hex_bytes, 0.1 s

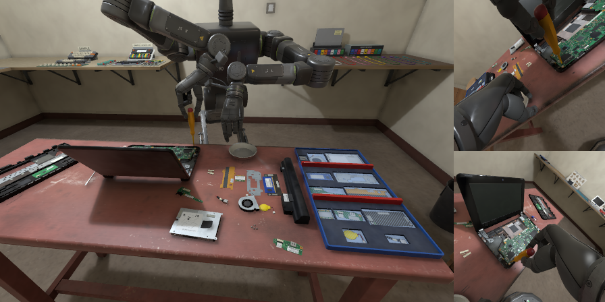R -127 254 629, -3 99 -12, -96 -6 -29, 8, tips 15 30 125, 16 60 126, 7 45 63, -10 43 56, -22 41 51. L -3 356 656, 0 100 0, 18 0 98, 9, tips 15 -30 125, 15 -64 126, 6 -43 75, -10 -40 66, -21 -39 60. Base. Camera 399, -1 54 84, 100 2 0

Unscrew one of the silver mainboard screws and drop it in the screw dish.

7FC7F3800800800800FFF800800800800800800800800800800800800800800800800800800800800800E73800800800800800800800800800800800800800800800800800800
